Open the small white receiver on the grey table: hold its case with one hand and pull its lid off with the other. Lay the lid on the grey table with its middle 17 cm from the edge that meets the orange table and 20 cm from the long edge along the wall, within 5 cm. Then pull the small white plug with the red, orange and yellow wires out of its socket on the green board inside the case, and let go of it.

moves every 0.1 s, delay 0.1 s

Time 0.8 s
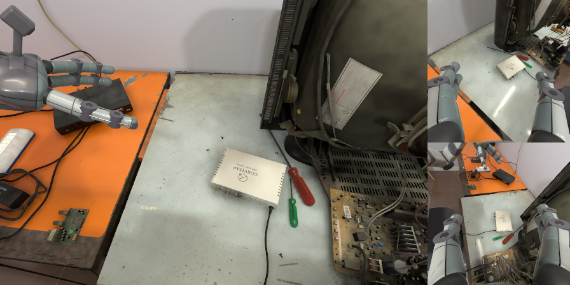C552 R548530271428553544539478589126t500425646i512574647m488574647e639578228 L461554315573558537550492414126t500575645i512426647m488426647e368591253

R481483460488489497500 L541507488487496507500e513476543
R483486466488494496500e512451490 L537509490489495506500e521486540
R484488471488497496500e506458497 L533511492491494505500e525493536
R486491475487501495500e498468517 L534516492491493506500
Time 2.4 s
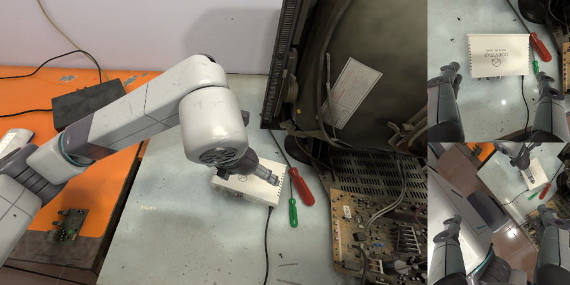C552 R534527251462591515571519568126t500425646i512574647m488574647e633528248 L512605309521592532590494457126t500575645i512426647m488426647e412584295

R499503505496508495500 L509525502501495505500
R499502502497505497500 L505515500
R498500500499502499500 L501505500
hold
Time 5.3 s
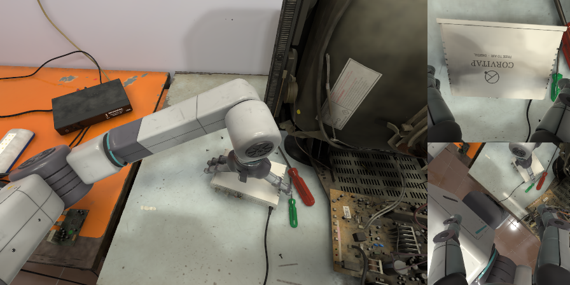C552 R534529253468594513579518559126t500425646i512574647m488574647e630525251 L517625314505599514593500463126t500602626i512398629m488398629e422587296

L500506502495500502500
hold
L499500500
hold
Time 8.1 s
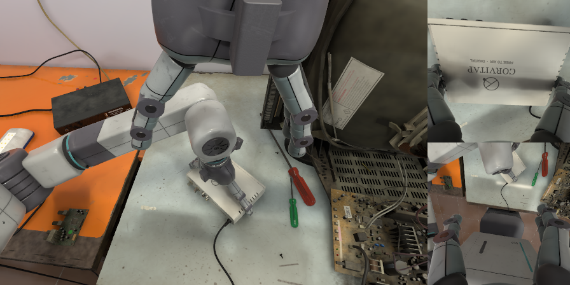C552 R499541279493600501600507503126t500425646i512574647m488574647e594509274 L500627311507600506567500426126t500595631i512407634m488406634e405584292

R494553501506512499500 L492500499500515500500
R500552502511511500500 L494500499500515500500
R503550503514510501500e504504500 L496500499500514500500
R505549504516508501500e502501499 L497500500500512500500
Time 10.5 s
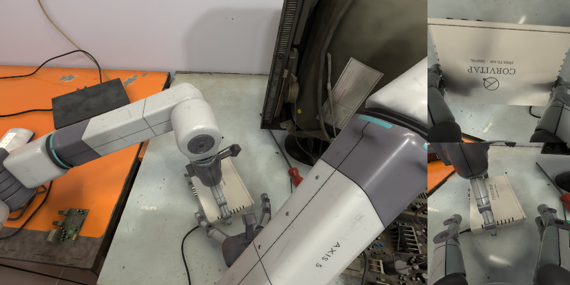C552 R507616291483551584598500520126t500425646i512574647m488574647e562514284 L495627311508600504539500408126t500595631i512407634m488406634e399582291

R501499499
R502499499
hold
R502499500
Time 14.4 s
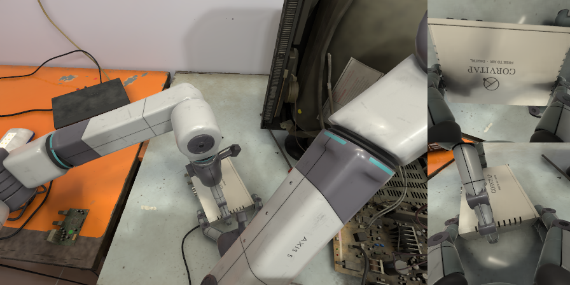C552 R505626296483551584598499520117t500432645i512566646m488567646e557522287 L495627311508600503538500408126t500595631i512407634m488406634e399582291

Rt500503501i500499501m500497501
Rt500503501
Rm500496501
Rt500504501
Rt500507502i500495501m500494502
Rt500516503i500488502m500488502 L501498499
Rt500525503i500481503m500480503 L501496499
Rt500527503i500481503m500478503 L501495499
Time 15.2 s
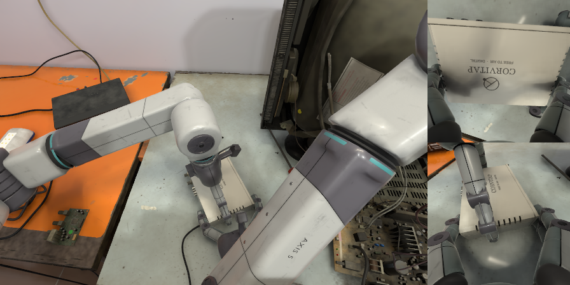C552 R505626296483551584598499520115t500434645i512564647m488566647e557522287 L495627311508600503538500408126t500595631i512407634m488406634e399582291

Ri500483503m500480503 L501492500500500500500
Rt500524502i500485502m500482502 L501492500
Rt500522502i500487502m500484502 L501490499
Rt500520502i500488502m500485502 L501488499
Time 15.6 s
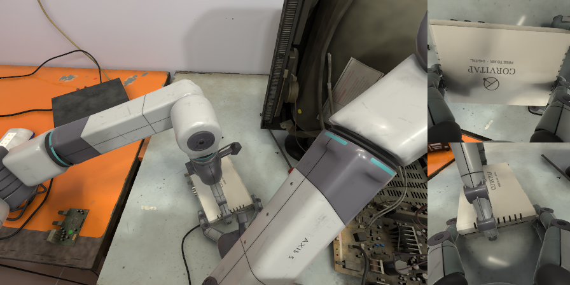C552 R505626295483551584598499520113t500434646i512563647m488565647e557522287 L495625311508600503538500407126t500595631i512407634m488407634e400581291

Rt500501500i500500499m500499500 L500484499501500498500
Rt500502500m500498500 L500480499502500495500
L499479499503500492500
R500499499m500496501 L499481498504500490500
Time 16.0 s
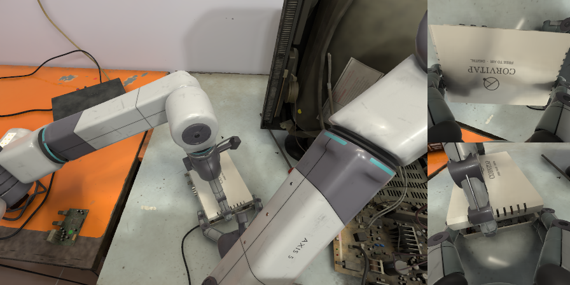C552 R505626295483551584598499520115t500433645i512564646m488566646e557522287 L495619311512599505538500407126t500595631i512407634m488407634e398579291

Rt500505501i500499501 L499487498504500492500
Ri500498501m500495501 L501493499
Rt500505501
Rt500505501i500497501m500494501
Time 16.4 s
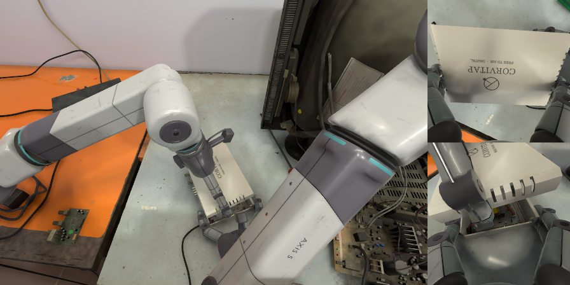C552 R505626296484551584598499520115t500433645i512565646m488566646e558522287 L495613311522597509538500408126t500595631i512407634m488407634e393578289

Rt500506501m500494501
Ri500497501m500493501
Rt500507502m500493502
L501499498
Rt500508502i500496501m500492502
hold
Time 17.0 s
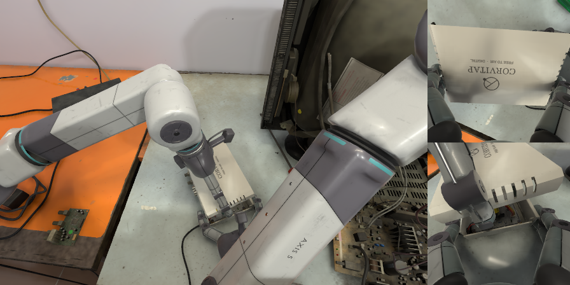C552 R505626295484551584598499520115t500433645i512564646m488566646e557522287 L495614311522597509538500407126t500595631i512407634m488407634e393578289

Rt500509501m500491502
hold
L501498501499499500500e502504499
Rt500509502i500495501m500490502 L501498510496498500500t500475512m500525512
Rt500510502 L500497521493496500500
Rm500489502 L498497535489494501500
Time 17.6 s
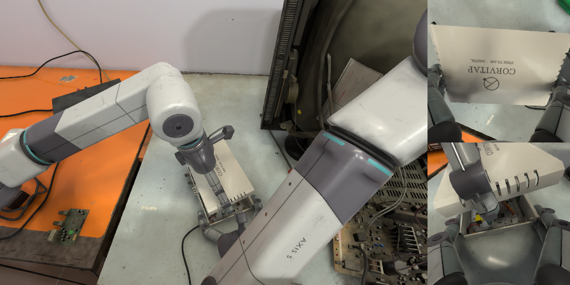C552 R505626296484551584598499520114t500434645i512564646m488565646e557523287 L496614314522597506540496408126t500595631i512407634m488407634e394580289

Rt500511502 L498497545487492501500
L498498551487490501500
Rm500488502 L497499550488490502500
Rt500512503i500495502m500488503 L497499551490489502500
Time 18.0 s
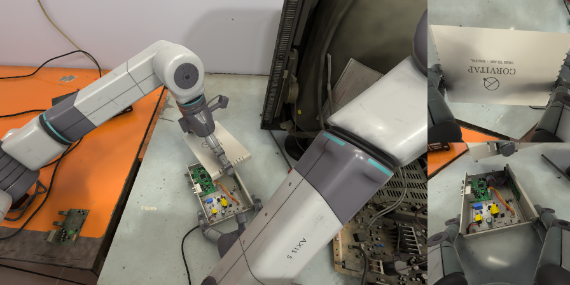C552 R505626296484551584598499520114t500434645i512564646m488565646e557523287 L494613332520597490551480416126t500595631i512408635m488407634e401578293

L497500551493489503500
Rt500513503m500488503 L497502551496489504500
Rt500513502i500494501m500487502 L497503550498488504500
L497505550502487505500
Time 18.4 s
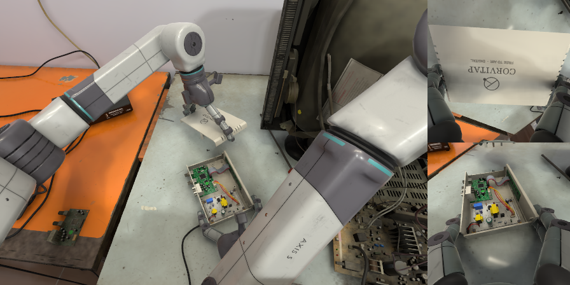C552 R505626295484551584598499520114t500434645i512564647m488565647e557523287 L493614354518597482564474428126t500595631i512408635m488407634e414573299

Rt500514502 L497506549505488506500
Rm500487502 L497507548508488507500
L497508545511488507500
Rt500515502m500486502 L497510540513488507500
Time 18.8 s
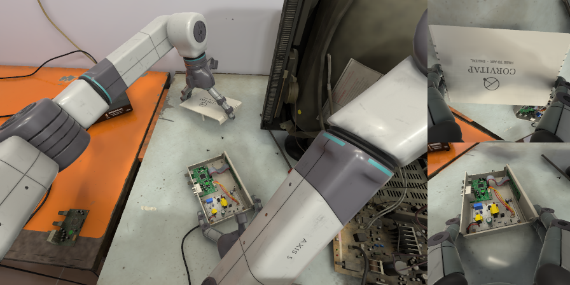C552 R505626295484551584598499520114t500434645i512564647m488565646e557522286 L492618375513599490578484440126t500595631i512408635m488407634e427566303

L498510534513490507500
Ri500494501 L499513522510494505500
Rt500516502 L500515512507497503500
Rm500485503 L499515505
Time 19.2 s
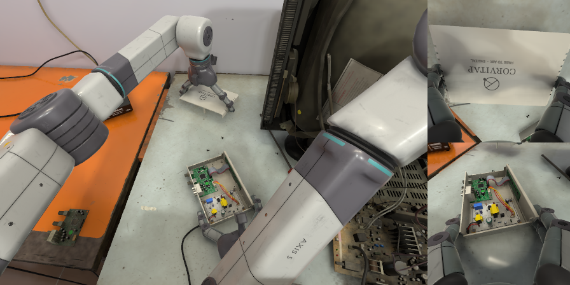C552 R505626295483551584598499520113t500434645i512563647m488564646e557522286 L491624388505600505585498448126t500595631i512408635m488407634e437562305

L500510502
Rt500517502 L500507500
L501504499
Rm500484502 L500502499
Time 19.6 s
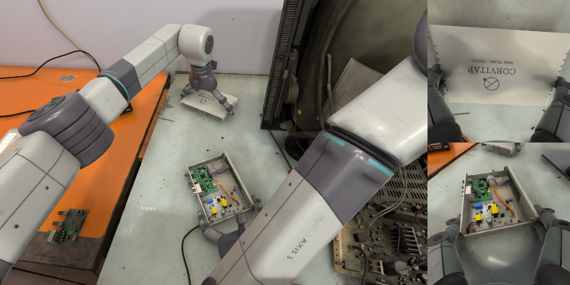C552 R505626295483551584598499520113t500434645i512564646m488565646e557522286 L490629390505600507586500449126t500595631i512408635m488407634e439564304

Rt500517502
hold
Rt500518502m500483502
Lt500481511i500514508m500518510
Ri500493502m500483503 Lt500494504i500504503m500506504
Rm500482503 Lt500500499i500499500m500499500
Lt500501499i500499499m500499499
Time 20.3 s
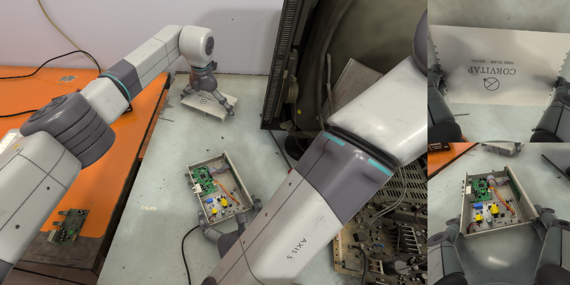C552 R505626296483551584598499520113t500434645i512564646m488565646e557523287 L491629390504600508586500449126t500597630i512406634m488406634e440564304

Rt500519502 Lt500501499i500498499m500498499
Rm500481503 Lt500502499i500498499m500498499
Ri500492501 Lt500501499i500495498m500495498
Lt500501499i500497498m500496498
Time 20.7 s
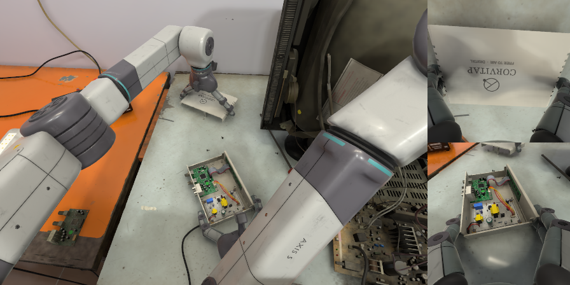C552 R505626295484551584598499520113t500435645i512564647m488565646e557523287 L491629390504600508586500449126t500599628i512403632m488402632e440564304

Rm500480503 Lm500499499
Lt500501499i500497498m500499499
Rt500520503i500492502 Lt500502499m500498498
Lt500502499
Rm500479503
L500498498
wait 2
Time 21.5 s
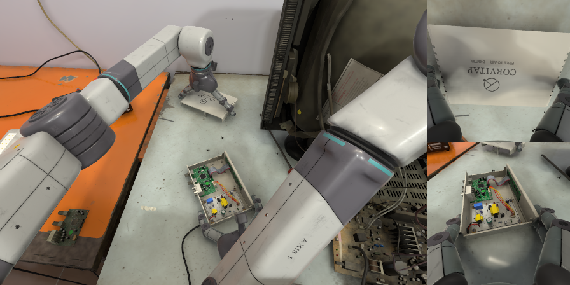C552 R505626295483551584598499520113t500434645i512564646m488565646e557522286 L490629390505600508586500449126t500602626i512397629m488398629e440564304

Rm500478503
Rt500521502 L500498497
L500497497
hold
Ri500491502
Rm500477503
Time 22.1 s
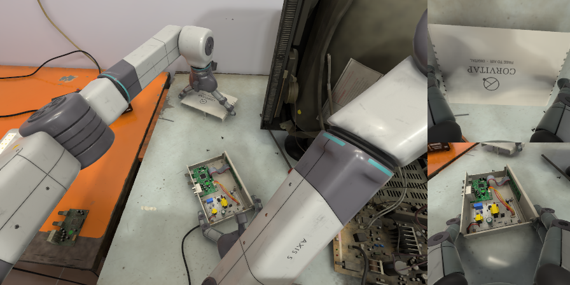C552 R505626295483551584598499520113t500435645i512564646m488565646e557522286 L490629390505600508586500449126t500602626i512397629m488398629e439564304

hold
L500493497
L499485495
Rt500522502 L500476490500498500500
Rm500476504 L502471482499495500500t500494504i500505503m500505504
L503470474499491500500t500498502i500503502m500503502
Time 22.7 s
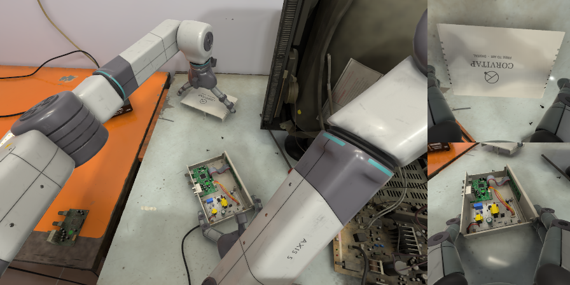C552 R505626295483551584598499520113t500435645i512564646m488564646e557522286 L490624388505600508586500449126t500602626i512398629m488398629e436563304

L503475467499488499500t500495504i500505502m500506503e475506498
L503481464499487498500t500496504i500509505m500509506
Rm500475503 L503485462499486497500t500495505i500505503m500505503
L502486462498486497500t500491508i500507505m500508506
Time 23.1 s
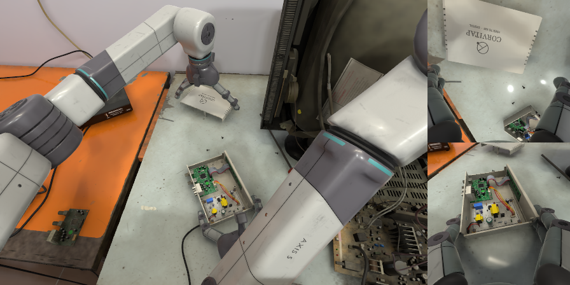C552 R505626295484551584598499520113t500435645i512564646m488565647e557522286 L491614376505600508593498464126t500597630i512405633m488405633e423565303

L501490460498486497500t500494504i500504502m500508505
Rt500523502 L501492459498486496500t500492505i500509506m500509506
L501495459498487496500t500493505m500507505
Rm500474502 L501497459498487495500t500490507i500511507m500506504
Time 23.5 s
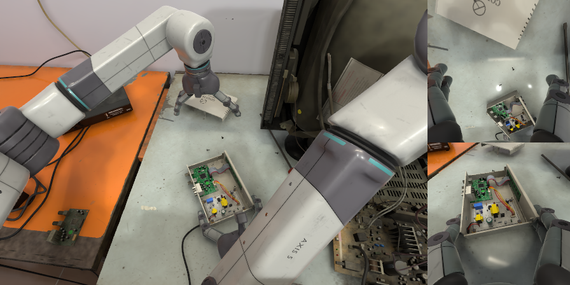C552 R505626295484551584598499520113t500435645i512564646m488565647e557522287 L492610360508599508598493484126t500589637i512412637m488414639e412568300

Ri500490502 L501499459498487495500t500496503i500505504m500506504
L501500459498487496500t500495503i500508505m500507504
Rm500474502 L502501458498487496500t500496502m500507503
L504504458497486496500t500490503i500507503m500507503e489515489
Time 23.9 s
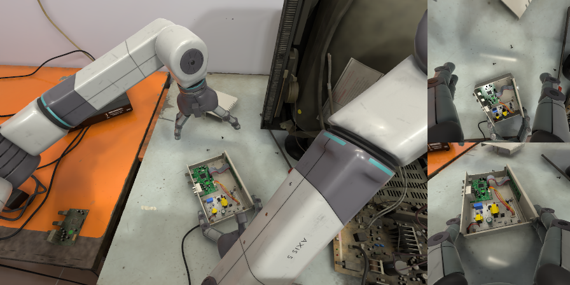C552 R505626295484551584598499520113t500435645i512564647m488564646e557522287 L492609342514599508599486503126t500581642i512420644m488421644e403573296

Rt500524502 L505505459497486496500t500491502i500507501m500506501e491516490
L506505460498487497500t500492501i500511501m500507501
Rm500473502 L507506460497487497500t500495500i500505500
L507505465497488498500t500495500i500505500m500505500
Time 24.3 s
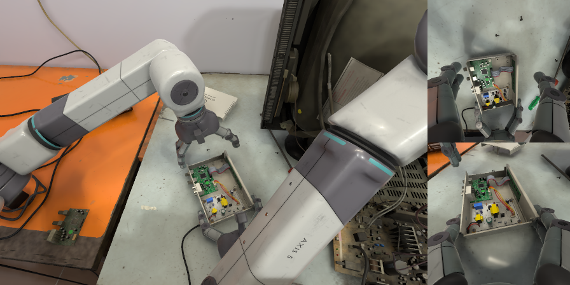C552 R505626295484551584598499520113t500435645i512563647m488564646e557522287 L494612325517598509595481524123t500571645i512431647m488429647e398578291

Rt500525502 L507505472498490498500t500497500i500504500m500505500
L505502483499494499500t500498500i500505500m500504500
Lt500498500i500504500m500504500
L501499498t500497500m500503500
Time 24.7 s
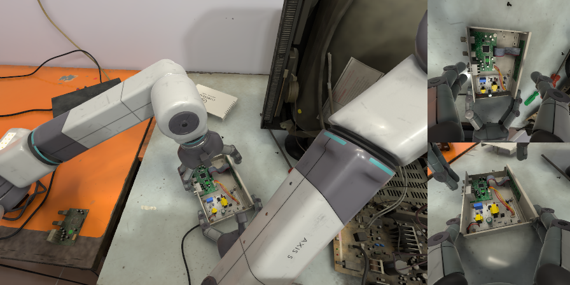C552 R505626296484551584598499520112t500434645i512563647m488564646e557522287 L496614314519598509590479538112t500566645i512437647m488436647e397582289

Lt500498501i500502500
Rt500526502 Lt500490502i500509501m500508501
Rm500472502 Lt500499500i500499500m500501500
Lt500495500i500503500m500504500
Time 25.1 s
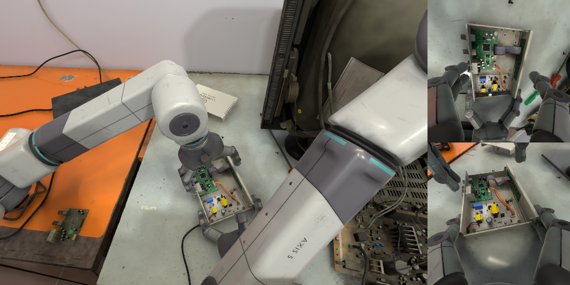C552 R505626295484551584598499520112t500435645i512563647m488564646e557522287 L496614313519598508590479538104t500562646i512441647m488440647e397582289

L501499500t500503498i500496499m500497499
Lt500502499
Rt500527502
Li500498500
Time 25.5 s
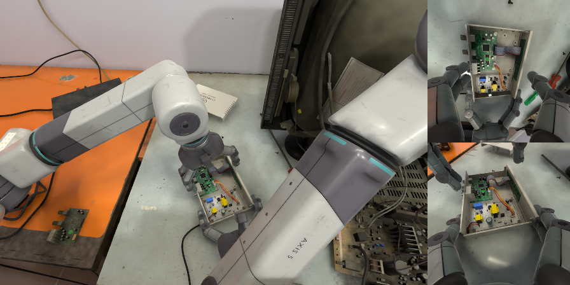C552 R505626295484551584598499520112t500435645i512563647m488564646e557522287 L496614314519598508590479538103t500561645i512440647m488440647e397582289

Lt500501500
L501499499t500496500i500503500m500503500
Rm500471502 Lt500494501i500504501m500504501
Rt500528502 L501500499499500501500t500485501i500511501m500510501
L501500499499500502500t500497500i500504500m500504500
L501501499499500502500t500498499i500505499m500506499
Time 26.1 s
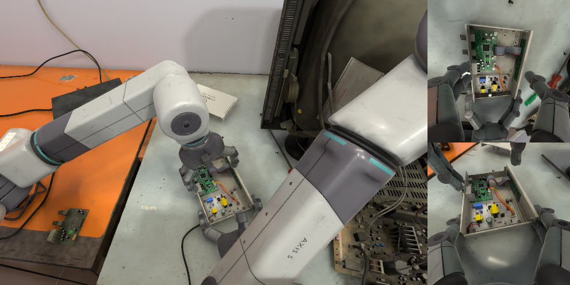C552 R505626295484551584598499520112t500435645i512563647m488564646e557522287 L496614314518598507590480538089t500552646i512446647m488446647e397582290

L501501499499500503500t500497499i500503499
L501501499t500493500i500506500m500506500
Rt500529502 L501501499500501502500t500492500i500505500m500506500
Ri500490502 L500501499499501502500t500492500i500508500m500508500
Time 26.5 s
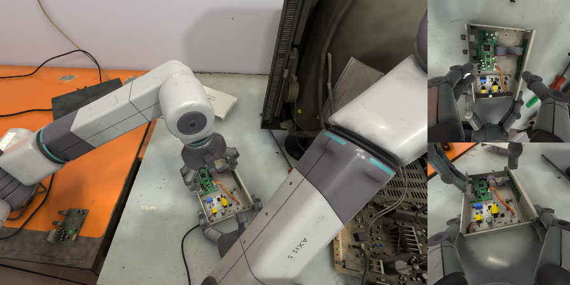C552 R505626295484551584598499520112t500435645i512563647m488564646e557522287 L496615314515599506591484538080t500548646i512451647m488451646e399582291

L501501499499500503500t500494500i500511500m500505500
Rm500470502 L501501499499500503500t500494500i500507500m500507500
L501501499t500495500i500509500m500510500
Rm500470501 L501500500499500502500t500494500i500507500m500507500
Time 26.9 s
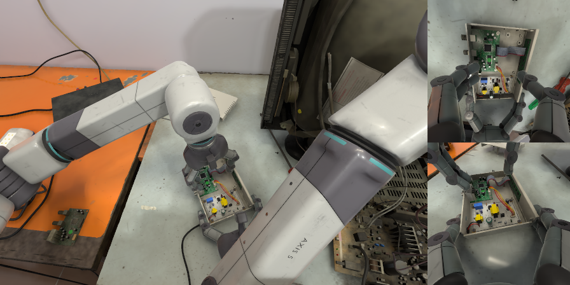C552 R505626295484551584598499520112t500435645i512563647m488564646e557522287 L496617313511599504592488537064t500540646i512460647m488459646e401582291

Rt500530502 L501501499499500503500t500490500i500511500m500510500
L501501499t500493500i500506500
L501501499499500502500t500490500i500505500m500511500
Rm500470502 L500501499499501503500i500507500m500506500
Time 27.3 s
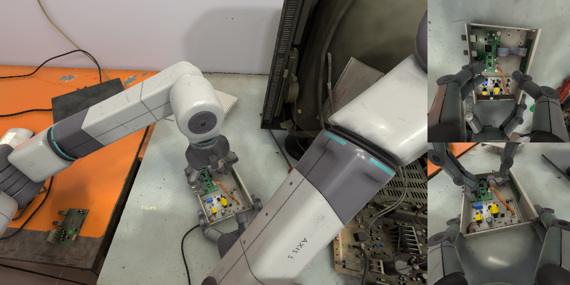C552 R505626295483551584598499520112t500435645i512563647m488564646e557522287 L496617314509600503592491538045t500532646i512469647m488469646e402582292

L501501499t500493500i500511500m500509500
Rt500531501 L501501499500500502500t500495500i500512500
Rm500469502 L501501499499500502500t500495500i500505500
L501501499499500503500t500495500i500505500m500505500e504494504
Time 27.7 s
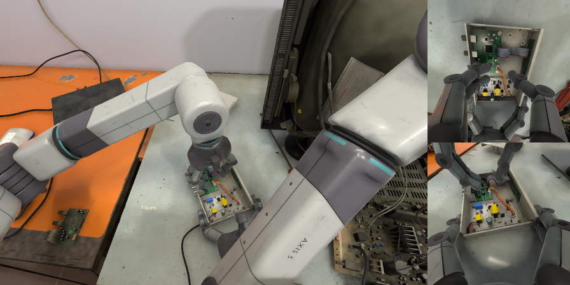C552 R505626295483551584598499520112t500435645i512563647m488564646e557522287 L497618313505600502593494537027t500523646i512480647m488478647e404581293

L501501499499500503500t500495500i500503500m500505500e503491505
L501500499499500502500t500498500i500502500m500501500e503491505
L501501499499501502500t500490497i500508498m500507498
Rt500531501 L500502499499501502500t500498500i500501500m500502500
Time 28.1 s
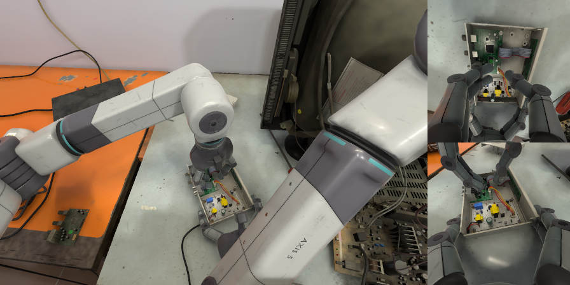C552 R505626296483551584598499520112t500435645i512564647m488564646e557522287 L497620313502600500593498537019t500519646i512483647m488482646e405579295

Rm500468502 L500505499t500495498i500504499m500504499
L500508499t500503501i500498501m500499501
L501509499
Rt500532501 L501508499
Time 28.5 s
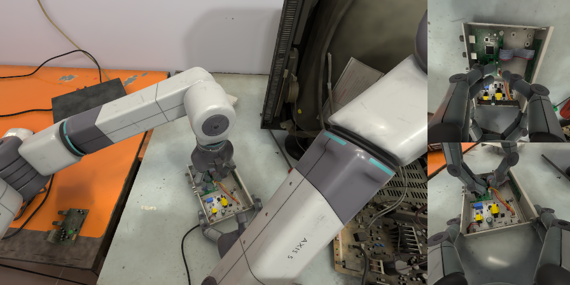C552 R505626295483551584598499520112t500435645i512564647m488564646e557522287 L496622313500600499593500536012t500515644i512486646m488485646e406579295

L501506499t500502501
L500504499i500499500
Rm500467502 L500503499
Li500498500
